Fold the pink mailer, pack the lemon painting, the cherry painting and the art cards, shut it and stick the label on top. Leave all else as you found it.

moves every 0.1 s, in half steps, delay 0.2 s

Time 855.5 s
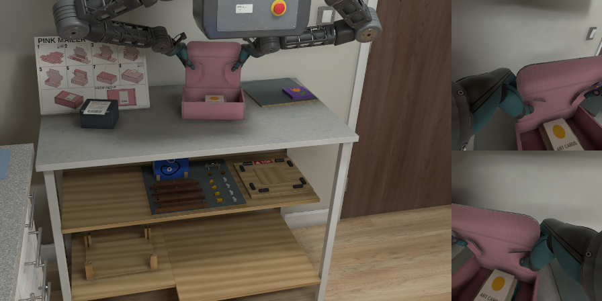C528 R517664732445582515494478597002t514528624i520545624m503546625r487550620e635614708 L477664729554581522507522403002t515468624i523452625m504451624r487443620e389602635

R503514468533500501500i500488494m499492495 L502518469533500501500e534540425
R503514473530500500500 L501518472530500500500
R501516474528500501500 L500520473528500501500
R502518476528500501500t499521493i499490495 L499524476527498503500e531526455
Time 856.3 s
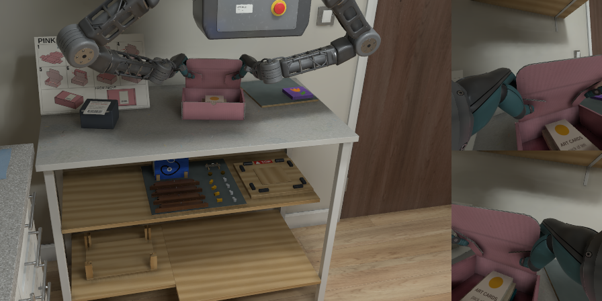C528 R518668722443568546494440580003t514528624i520545624m504546625r487550620e631623699 L477668719552567553506559420002t516468624i521451625m506450624r487443620e399612614

R500502500500500500500t500495500i500506501m499507500r500507500 Lt499505500i501494501m500494500r500494500
Rt500491500i501521500m499518500r500514501 Lt499510500i500482499m500484501r500490501
Rt501493500i501522499m500518500r500512501 Lt499509500i499480497m499484500r500495501
Ri500521496m501514500r500509501 Lt500507500i498481495m499488500r500497501
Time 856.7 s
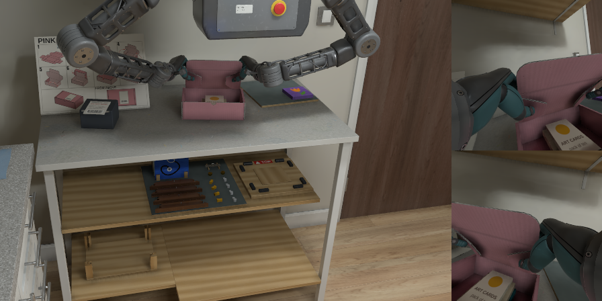C528 R518668722443568547494440580013t514522624i521550625m503551625r487556620e631623699 L477668719552566554506560420013t515474624i523447627m506445624r487438620e399612615

Ri499513497m501505501 Li498487496m499498500
Rt501508499i499502500m501500500r500497500 Lt501494500i498494500m499500501r500501500
Rt501516499i499493502m500497500 Lt501485498i500506501m499502500
Rt501517498i500490501m500496499 Lt501481497i500512501m500504499
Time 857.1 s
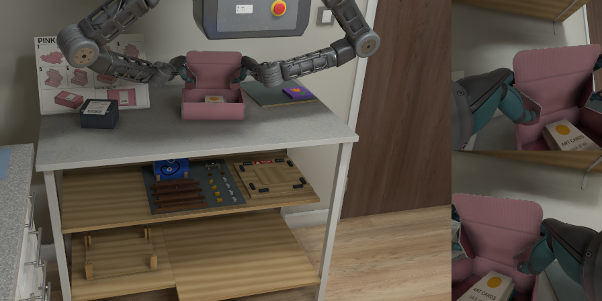C528 R518668722443568547494440580039t514516624i521574623m504567625r487566621e631623699 L477669719552566554506560420039t515482624i521424622m505431625r487433622e399612615

R507500500t501513498i500491499 L493500500t501483497i500512500m500506498r501503499
R533500501t501510498i500494499m500496499r501496499 L466500498t501490498m500506498r501505499
R559500496t500505499i500497499m500497499r500497499 L436502490t500497499r500501500
R574496473t500498500i500501500m500501500r500501500e550454490 L419502471500500503500t500503500i500499499m500499500r499498501
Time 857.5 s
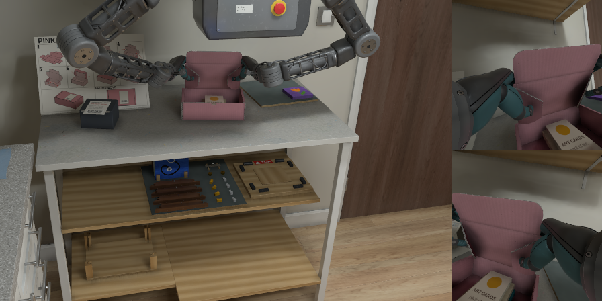C528 R519668722443568547494440580019t515531623i521565624m504564625r487563621e633622699 L476669719552566554506560420016t515465622i521433624m504434624r488435621e397610615

R566496444500502497500t499494501i500504500m500503500r499504501 L423504453496502508500t499507501i500495500m500495501r499495501
R542502422496506491500 L441514444490506517500t499514502i500488501m500488502r500489500
R516510411491510484500t500496501i500501501m500505501r500507500 L456522448485510526500t500526503i500477502m500483502r500479500
R501512407486512478500t500497501i500501501 L466528451482510533500t500535502i500468502m500469501r500469500
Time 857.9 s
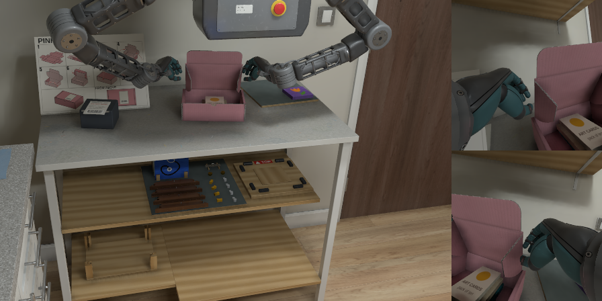C528 R532667715445569547494440580020t515530623i521566624m504565624r487564621e641615695 L461669712550569552503559419020t515467622i520432623m504433624r487433622e389595615

R493516410484514472500t500497501i500501501 L467530452481510534500t500533500m500472501r500473501
R472518421483516470500t500497501e442566456 L469532451482510533500t500522498m500477499r500480499
R448522439485516469500i500501500e418578456 L467530452482512533500t500511498i500494498
R423522467484516472500i500501500e398582459 L468530449481512534500
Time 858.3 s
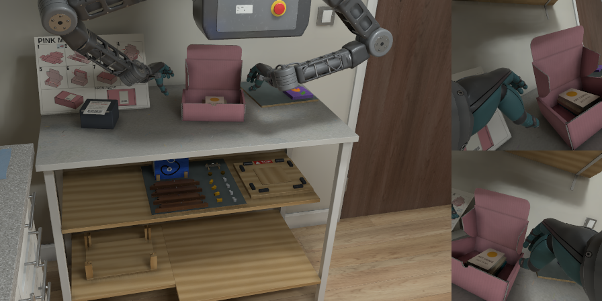C528 R533670697461581544492449586027t515526624i521568625m504569625r487569621e635625686 L454676702537584540485547413090t515505625i521399626m504401626r487400623e386584615

R412520493483516470500e385576463 L469530451481512534500
R404516508483516470500e376566457 L470532453482510533500
R402516515484514472500e377554444 L471530457483510530500
R402518515487512480500e385540431 L481520471490506520500
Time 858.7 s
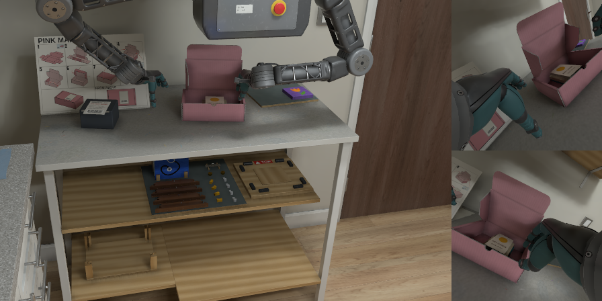C528 R519675691483591537493461592029t515525624i521569625m504569625r487570621e613641678 L447682692518595526469530410096t515512623i521396625m504394625r487394621e384577617

R411516514492508486500e400524442 L492506489496504508500
R443510507e439510468
hold
hold
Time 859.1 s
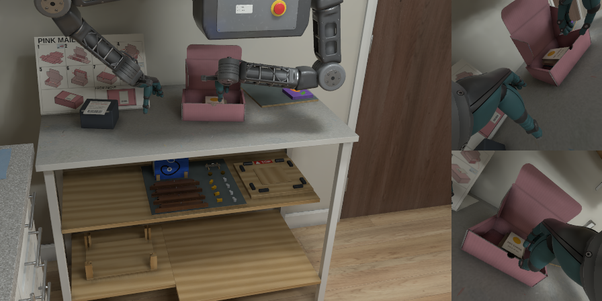C528 R501679694499595531496469595029t515525624i521569625m504569625r487570621e593646667 L443686686508598519463521410096t515512623i521395625m504394625r487394621e384576617

hold
hold
Lt507496501i501496498m500499500
Lt537474501i502488495m500491499r500496499
